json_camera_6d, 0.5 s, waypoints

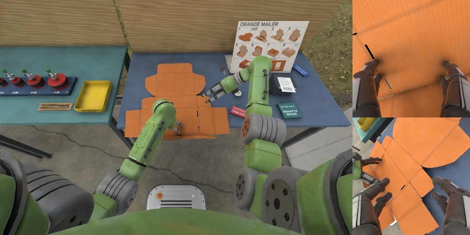R 180 -123 784, -64 32 70, 53 -47 71, 91, tips 18 -53 147, 18 53 147, -18 53 147, -18 -53 147. L -47 45 812, 0 28 96, 95 31 -9, 126, tips 18 74 146, 18 -75 146, -18 -75 146, -18 74 147. Base. Head 0 60. Camera 1520, 0 -50 -87
{"right": {"position": [0.180, -0.123, 0.784], "rotation": [-0.557, -0.820, -0.130, 0.528, -0.471, 0.706], "gripper": 0.091, "thumb": [0.018, -0.053, 0.147], "index": [0.018, 0.053, 0.147], "middle": [-0.018, 0.053, 0.147], "ring": [-0.018, -0.053, 0.147]}, "left": {"position": [-0.047, 0.045, 0.812], "rotation": [0.318, -0.910, 0.265, 0.948, 0.305, -0.090], "gripper": 0.126, "thumb": [0.018, 0.074, 0.146], "index": [0.018, -0.075, 0.146], "middle": [-0.018, -0.075, 0.146], "ring": [-0.018, 0.074, 0.147]}, "base": [0.000, 0.000, 0.000], "head": [0.000, 1.048]}

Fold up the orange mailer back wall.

{"right": {"position": [0.200, -0.136, 0.803], "rotation": [-0.051, -0.990, 0.135, 0.656, 0.069, 0.751], "gripper": 0.090, "thumb": [0.018, -0.053, 0.146], "index": [0.018, 0.053, 0.146], "middle": [-0.018, 0.053, 0.146], "ring": [-0.018, -0.053, 0.146]}, "left": {"position": [-0.048, 0.051, 0.822], "rotation": [0.319, -0.911, 0.260, 0.948, 0.306, -0.088], "gripper": 0.126, "thumb": [0.018, 0.074, 0.147], "index": [0.018, -0.073, 0.147], "middle": [-0.018, -0.073, 0.148], "ring": [-0.018, 0.075, 0.147]}, "base": [0.000, 0.000, 0.000], "head": [0.002, 1.047]}
